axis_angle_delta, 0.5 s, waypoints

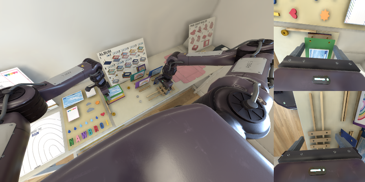R 367 -432 70, 0 1 -100, 100 -1 0, 110. L 540 -21 84, 0 0 -100, 100 0 0, 99. Base. Head -31 58. Camera 115 -38 700, 45 -27 -85, -51 -86 0

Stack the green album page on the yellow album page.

right position: 0.0 -0.2 -4.2; rotation: 0.36 -0.43 -0.83 0.1
left position: 0.0 -0.1 -3.0; gripper: 8.8
base: 0.0 0.0 0.0
